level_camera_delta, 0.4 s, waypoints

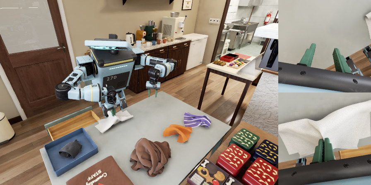R -200 774 953, 1 100 1, -78 1 -63, 2. L 115 680 1087, 0 100 1, -99 0 17, 44. Base. Camera 1649, 0 51 86, 100 0 0

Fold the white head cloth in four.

R500483500500500500503 L500500500 B500500500
